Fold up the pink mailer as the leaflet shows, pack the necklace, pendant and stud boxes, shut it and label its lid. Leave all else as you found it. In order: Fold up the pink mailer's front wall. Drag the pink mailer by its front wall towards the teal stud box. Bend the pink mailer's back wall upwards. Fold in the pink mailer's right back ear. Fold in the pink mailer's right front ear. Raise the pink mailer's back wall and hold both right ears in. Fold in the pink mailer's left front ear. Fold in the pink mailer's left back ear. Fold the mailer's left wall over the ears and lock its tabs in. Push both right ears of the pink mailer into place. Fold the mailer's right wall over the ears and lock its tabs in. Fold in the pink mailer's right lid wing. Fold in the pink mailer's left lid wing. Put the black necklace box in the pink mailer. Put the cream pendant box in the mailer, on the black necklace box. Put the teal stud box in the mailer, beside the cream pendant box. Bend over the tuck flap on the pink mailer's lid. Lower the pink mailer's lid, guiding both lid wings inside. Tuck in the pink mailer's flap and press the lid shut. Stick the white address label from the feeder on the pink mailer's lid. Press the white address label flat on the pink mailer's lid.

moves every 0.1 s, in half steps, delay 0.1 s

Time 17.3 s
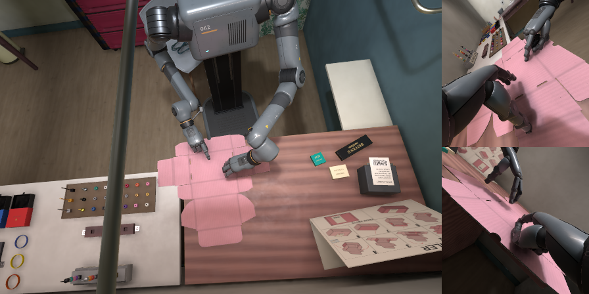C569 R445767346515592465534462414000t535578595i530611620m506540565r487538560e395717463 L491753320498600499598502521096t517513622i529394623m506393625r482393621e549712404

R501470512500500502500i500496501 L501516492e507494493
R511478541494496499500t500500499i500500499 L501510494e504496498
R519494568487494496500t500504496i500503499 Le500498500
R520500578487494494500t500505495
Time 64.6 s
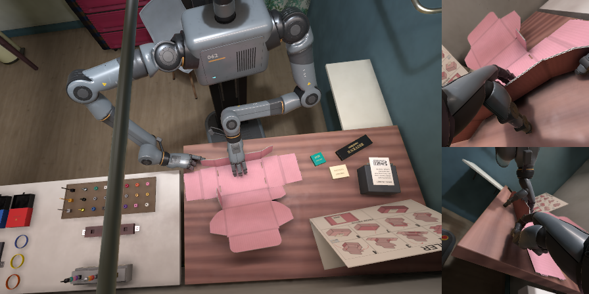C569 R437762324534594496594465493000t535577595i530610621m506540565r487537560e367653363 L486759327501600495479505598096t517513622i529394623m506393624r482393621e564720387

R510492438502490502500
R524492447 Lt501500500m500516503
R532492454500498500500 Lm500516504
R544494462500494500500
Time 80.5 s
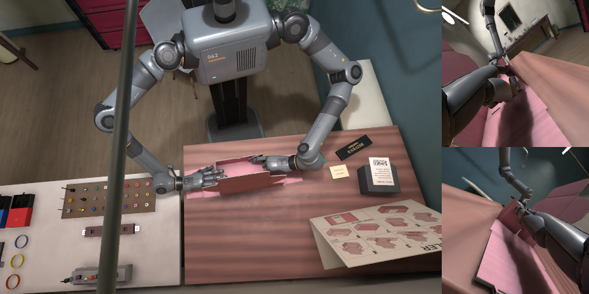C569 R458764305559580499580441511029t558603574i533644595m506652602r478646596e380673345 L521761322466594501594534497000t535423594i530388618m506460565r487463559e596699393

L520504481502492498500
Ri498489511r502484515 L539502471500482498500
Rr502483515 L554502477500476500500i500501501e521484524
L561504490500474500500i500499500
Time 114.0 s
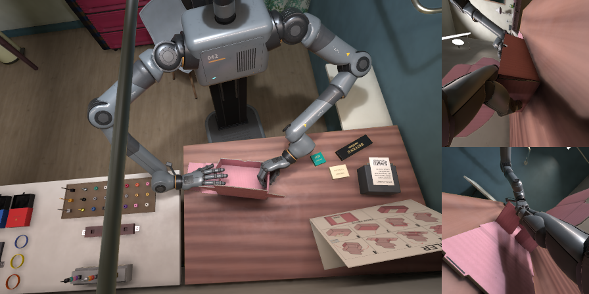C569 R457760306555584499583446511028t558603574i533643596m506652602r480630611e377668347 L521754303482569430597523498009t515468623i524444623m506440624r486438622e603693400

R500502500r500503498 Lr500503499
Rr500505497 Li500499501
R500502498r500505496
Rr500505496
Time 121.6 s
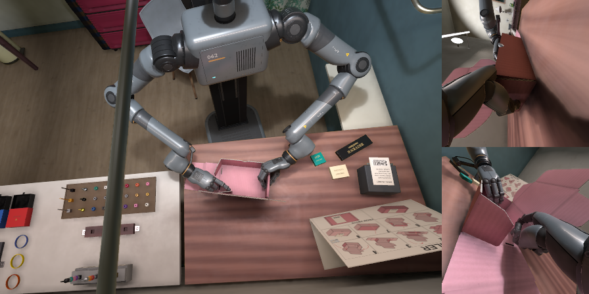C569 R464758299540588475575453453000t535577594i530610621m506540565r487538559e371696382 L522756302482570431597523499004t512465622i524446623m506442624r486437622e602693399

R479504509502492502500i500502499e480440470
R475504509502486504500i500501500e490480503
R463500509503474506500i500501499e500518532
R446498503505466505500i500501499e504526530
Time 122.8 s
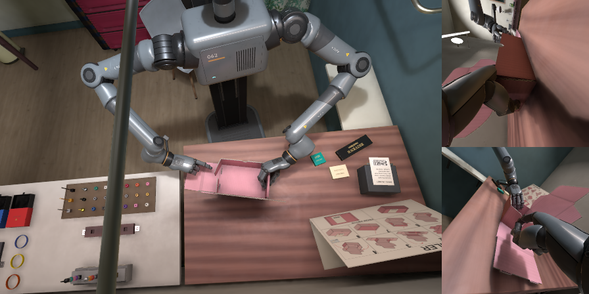C569 R444754320533594490590465474000t535577595i530611620m506540565r487538559e361674389 L522756302482570431597523499004t512465622i524446623m506441624r486437622e602692398

R546508462500490500500 L498536502
R548504466500486500500
R551502473502482500500
R550502484502480500500
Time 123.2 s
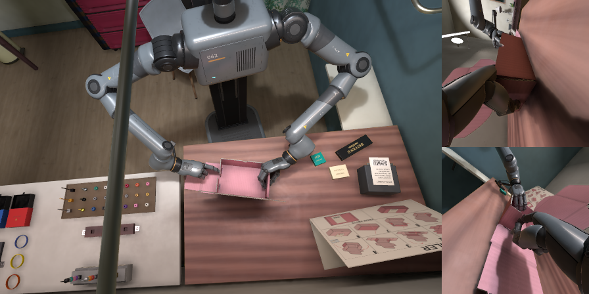C569 R453755314533594493592466481000t535577595i530610621m506540565r487538559e364681380 L522756302482570431597523499004t512465622i524446623m506441624r486437622e602692398

R550504496500478500500
R547506506500476500500e520524467
R542504515500474500500
R528504513500480500500
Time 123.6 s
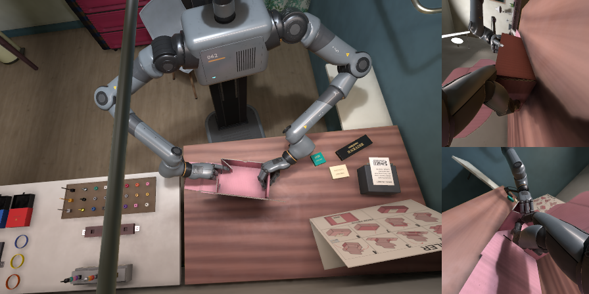C569 R464756314534594499594466497000t535577595i530610621m506540565r487538559e369688373 L522756302482570431597523499004t512465622i524446623m506441624r486437622e602692398

R513504504
R495502489502504500500
R474500469502514502500
R455500461502520502500
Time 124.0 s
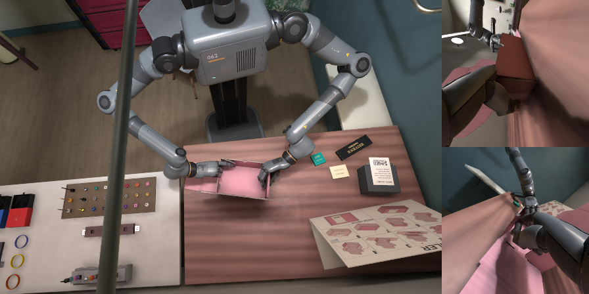C569 R467756316534594501594466504000t535577595i530610621m506540565r487538559e371690371 L522756302482570431597523499004t512465622i524446623m506441624r486437622e602692398

R442502471500524500500
R436504488500524500500
R434504506502522500500
R430496505503512496500
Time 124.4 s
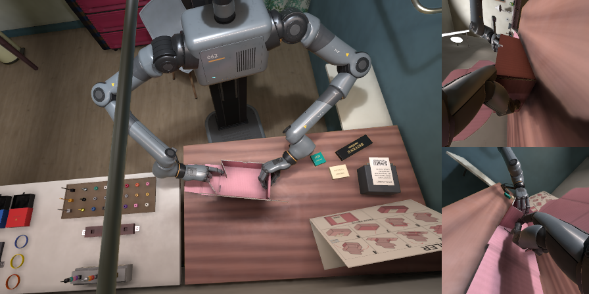C569 R455755311534594496593466488000t535577595i530610621m506540565r487538559e366684377 L522756302483570431597523499004t512465622i524446623m506442624r486438621e602693399

R424482485504496487500
R421470478502488484500e499508522
R416466490497490488500e493490527
R432474500e491482527
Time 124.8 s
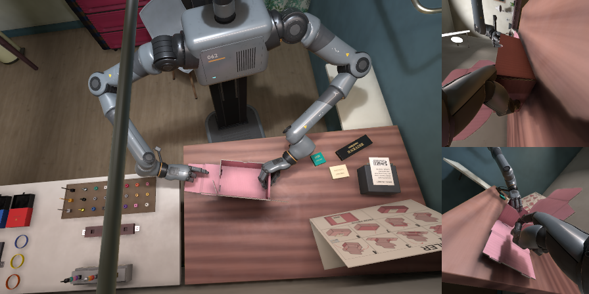C569 R438751311541591496590459487000t535577594i530610621m506540565r487538559e364682385 L522756302483570431597523499004t512465622i524446623m506442624r486438621e602693399

R468488500500498498500e496490513
hold
hold
hold
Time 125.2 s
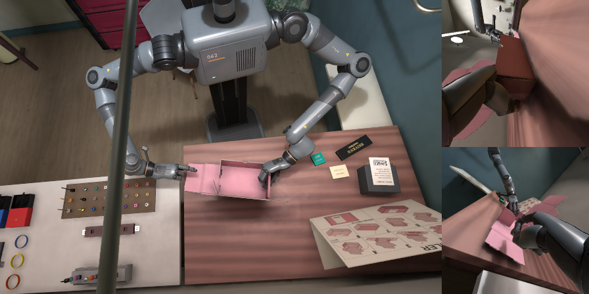C569 R429747312544590495589456490000t535577595i530610621m506540565r487538559e362680389 L522756302483570431597523499004t512465622i524446623m506442624r486438621e602692398

R520522467501502506500
R537540439501504510500
R543546426501506510500
R544544434501506510500
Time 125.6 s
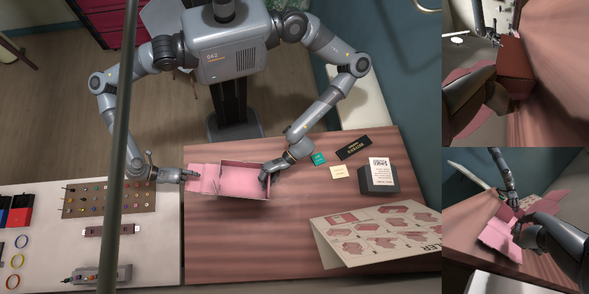C569 R433751306541591495591459488000t535577595i530610620m506540565r487538559e365684383 L522756302483570431597523499004t512465622i524446623m506442624r486438622e602692398

R544532464
R546520496e508510487
R548514512500502498500e504506498
R548510512500504496500e502508504
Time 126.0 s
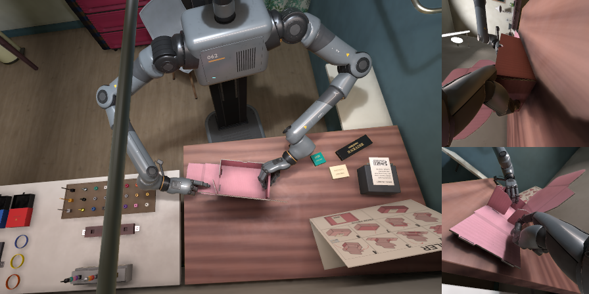C569 R442758298537593495592463486000t535577594i530610620m506540565r487538559e369690375 L522756302482570431597523499004t512465622i524446623m506442624r486438622e602692398

R550510510499508492500e503512510
R551508508499514490500
R549508504497520492500
R546508498497526494500
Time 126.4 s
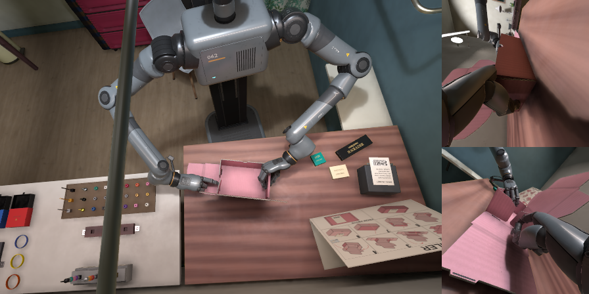C569 R453759301541591491589458480000t535577594i530610621m506540565r487538559e370692376 L522756302482570431597523499004t512465622i524446623m506442624r486438622e602692398

R543508493497530494500
R535508488500532496500
R524508481500526498500e498486482
R524502483498518496500
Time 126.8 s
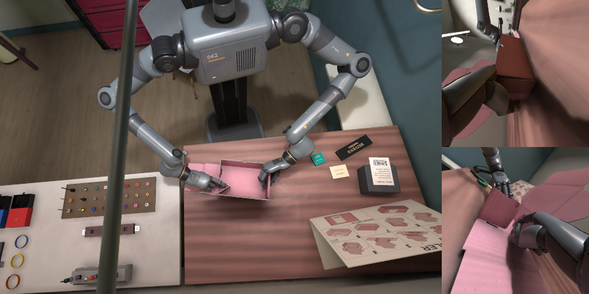C569 R462761301541589481581455462000t535577594i530610621m506540565r487538559e369690375 L522756302482570431597523499004t512465622i524446623m506442624r486438622e602692398

R526500485500516496500e521560538
R514502484500514498500e526564547
Re516536530
Re505510509
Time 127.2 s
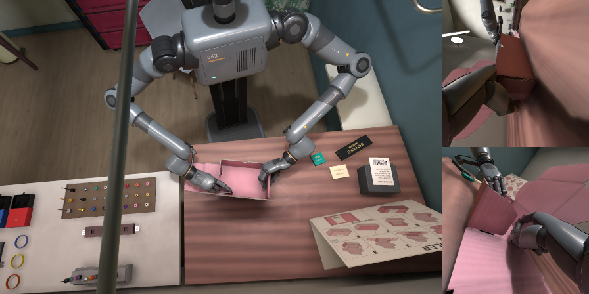C569 R466761298540588476575453453000t535577594i530610621m506540565r487538559e373699380 L522756302482570431597523499004t512465622i524446623m506442624r486438622e602692398

Re502504502
Re500502502
Re500502500
Re500500500
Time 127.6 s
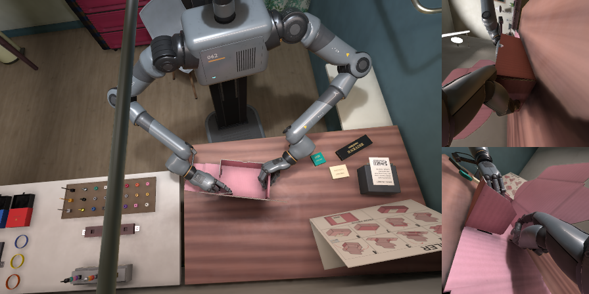C569 R466761297540588475574453452000t535577594i530610620m506540565r487538559e373700382 L522756302482570431597523499004t512465622i524446623m506442624r486438622e602692398

Re502500500
R503504494500502502500e502504502
R503504494500504502500e508516513
R501504492500506500500
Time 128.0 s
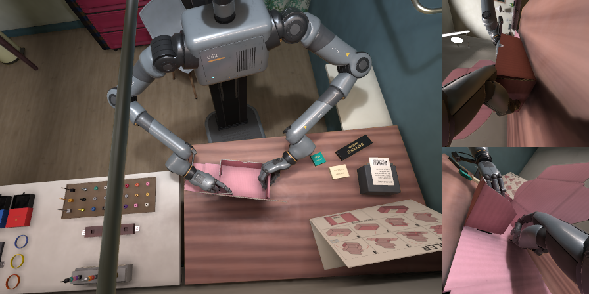C569 R466761297539589474574454452000t535577594i530610620m506540565r487538559e373700382 L522756302482570431597523499004t512465622i524446623m506442624r486438622e602692398

R501504492502506500500i500499500
R499504494502502500500
R490502501500494500500e482470484
R485502512500486500500e462424452
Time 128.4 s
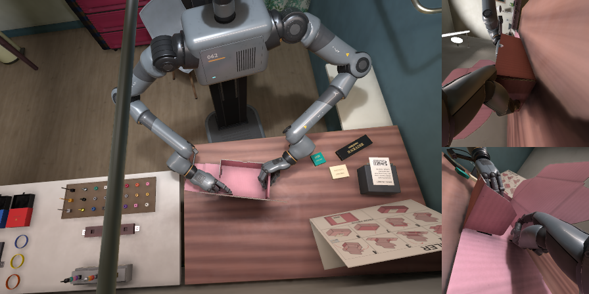C569 R466761297538589474573453450000t535577594i529609621m506540565r487538559e375703385 L522756302483570431597523499004t512465622i524446623m506442624r486437622e602692398

R473506513502486504500e464416450
R465506510503486506500e481462492
R463502507504476503500i500500501e497504521
R456496501504468503500e504518520
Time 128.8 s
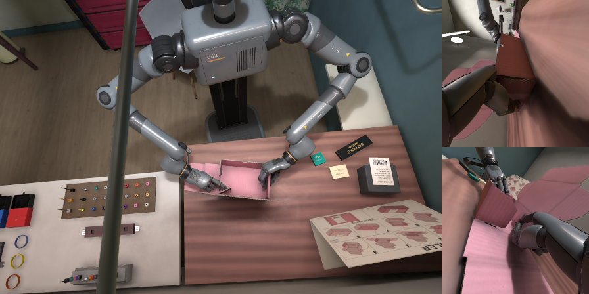C569 R459761301539589479580455459000t535577595i529609621m506540565r487538559e369692380 L522756302482570431597523499004t512465622i524446623m506442624r486438622e602692398

R445494493504466503500i500501500e505512505
R436496488505466505500e503506494
R433490494502472502500e500498496
R432484504502478500500
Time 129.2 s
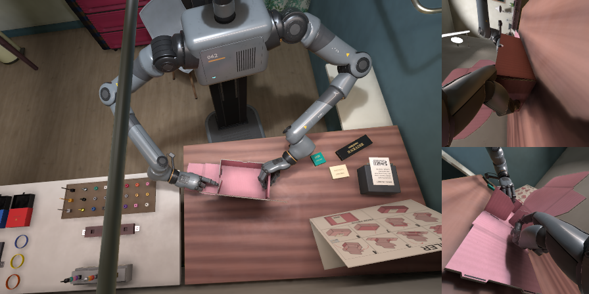C569 R448759301541590489588457477000t535577595i530610621m506540565r487538559e369693381 L522756302482570431597523499004t512465622i524446623m506442624r486438622e602692398

R435478514502484500500
R438474518502488500500
R440470518502490502500
R448468517502492502500
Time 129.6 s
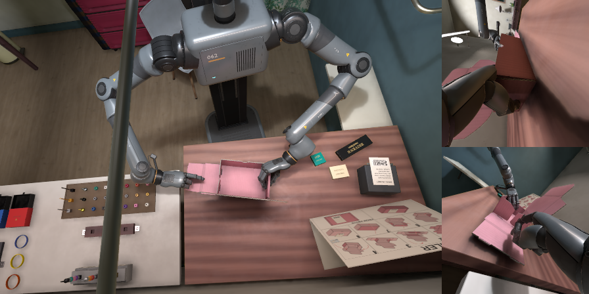C569 R432752306543590494589456490000t535577595i530610621m506540565r487538559e365687385 L522756302482570431597523499004t512465622i524446623m506442624r486438622e602692398

R469480508
R490496499
hold
R503504494502500500500
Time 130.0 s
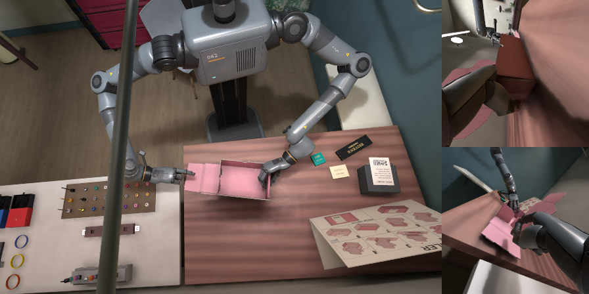C569 R426748308543590496590457492000t535577595i530610621m506540565r487538559e364685387 L522756302482570431597523499004t512465622i524446623m506442624r486438622e602692398

R496502497502500502500 L497534506t507483494i499509496m500505498r500504498
R461498511503500510500e487466512 L497528508500502500500t507477491i499512495m500507497r500505498
R426494523502500520500e479442525 L497520510502502500500
R411492531503502524500e480434531 L498512512504500500500
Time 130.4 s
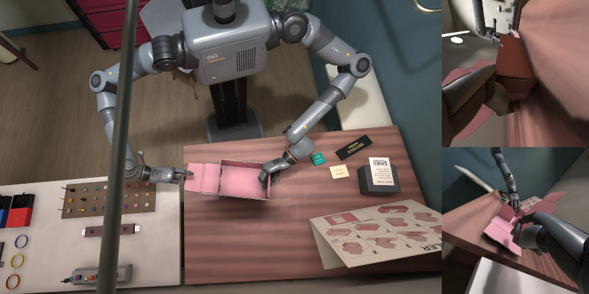C569 R423748309540592497591460492000t535577595i530610621m506540565r487538559e363682388 L522756302483571431597523499004t512464622i524446623m506442624r486437621e602692398

R415492531503502524500e485440526 L500506512504500501500t508477491
R450494518502500516500 L501506508503500510500r500505498e505488495
R485500506 L506508501502500518500e502496500
L506508499503500524500e490524519
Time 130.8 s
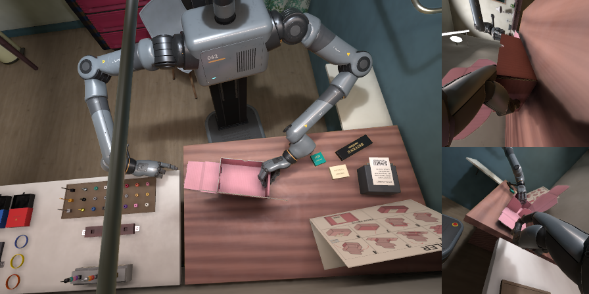C569 R406746316526597498596474490000t535577595i530610621m506540565r487538559e360670394 L522756304481572433597525499004t512464622i524446624m506442624r486437621e603692399

L504506500503500526500e477556539
L504504501503500522500t507477491i499513494r500503499
L504504501502500514500
L500504500
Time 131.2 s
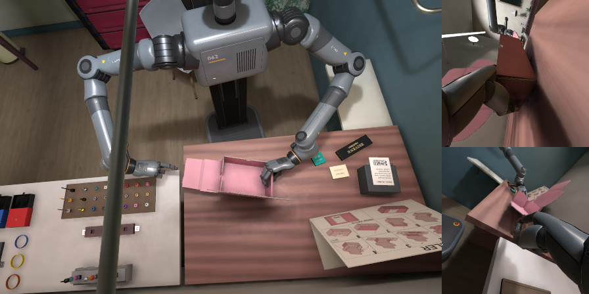C569 R406747315525597498596475491000t535577595i530610621m506540565r487538559e360670394 L523756303470569434592540501004t513464622i524445624m506442624r486438621e600699405

hold
hold
hold
hold
